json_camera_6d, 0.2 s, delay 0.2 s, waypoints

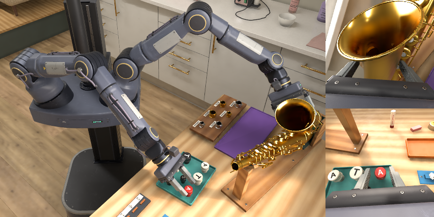R 86 271 1033, 64 76 11, -54 55 -63, 47. L 491 34 1080, 43 90 -4, -72 37 59, 101. Camera 927, 0 -76 -65
{"right": {"position": [0.086, 0.271, 1.033], "rotation": [0.541, -0.350, -0.765, -0.540, 0.553, -0.635], "gripper": 0.047}, "left": {"position": [0.491, 0.034, 1.080], "rotation": [-0.549, 0.225, -0.805, -0.715, 0.373, 0.591], "gripper": 0.101}}

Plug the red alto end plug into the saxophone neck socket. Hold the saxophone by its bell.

{"right": {"position": [0.088, 0.276, 1.036], "rotation": [0.545, -0.349, -0.762, -0.540, 0.549, -0.638], "gripper": 0.047}, "left": {"position": [0.496, 0.044, 1.079], "rotation": [-0.545, 0.222, -0.809, -0.719, 0.373, 0.586], "gripper": 0.101}}
